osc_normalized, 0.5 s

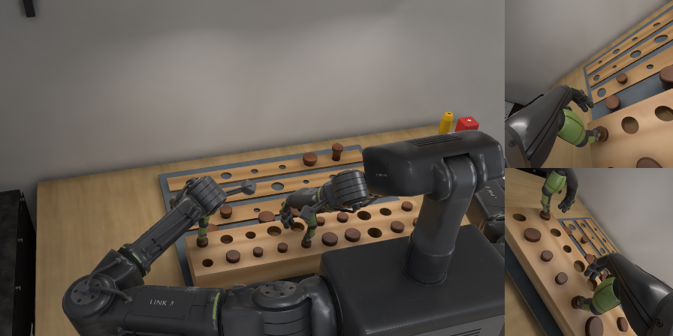R 405 47 108, 4 2 -100, 91 42 5, 42, tips 14 18 125, 24 75 125, 7 75 125, -10 41 66, -21 40 59. L 471 271 108, 5 0 -100, -99 -15 -5, 42, tips 15 -18 125, 24 -76 125, 6 -75 126, -10 -40 66, -21 -40 59. Base. Camera -486 434 1035, 75 -23 -61, -27 -96 3

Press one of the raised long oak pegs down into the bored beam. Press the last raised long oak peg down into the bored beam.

[0.093, -0.029, 0.174, -0.005, 0.005, 0.071, -0.32, 0.000, -0.075, -0.001, 0.000, 0.056, 0.000, 0.000, 0.056, 0.000, 0.000, 0.000, 0.000, 0.000, 0.000, 0.000, 0.057, -0.026, 0.100, 0.001, 0.011, -0.113, -0.32, 0.000, 0.074, -0.004, 0.000, -0.044, 0.000, 0.000, -0.050, 0.000, 0.000, 0.000, 0.000, 0.000, 0.000, 0.000, 0.000, 0.000, 0.000]
